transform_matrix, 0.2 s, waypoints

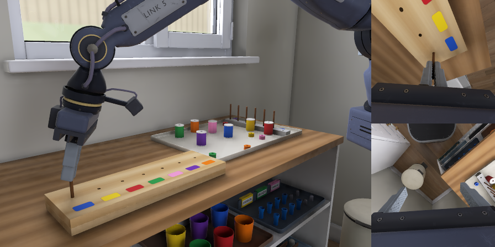R 377 -10 292, 0 0 -100, 0 100 0, 110. L -10 833 81, 0 26 -97, -100 -2 0, 4. Base. Camera -527 665 289, 97 -8 -23, -8 -100 0
right matrix: -1.000 0.000 -0.002 0.377 0.000 1.000 -0.001 -0.010 0.002 -0.001 -1.000 0.292; gripper: 0.110
left matrix: 0.020 -1.000 -0.003 -0.010 -0.966 -0.021 0.257 0.833 -0.257 -0.002 -0.966 0.081; gripper: 0.004
base: 0.000 0.000 0.000

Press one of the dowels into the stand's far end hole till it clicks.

right matrix: -1.000 0.000 -0.001 0.377 0.000 1.000 -0.001 -0.010 0.001 -0.001 -1.000 0.292
left matrix: 0.020 -1.000 -0.003 -0.010 -0.966 -0.020 0.259 0.833 -0.259 -0.002 -0.966 0.078; gripper: 0.000
base: 0.000 0.000 -0.001
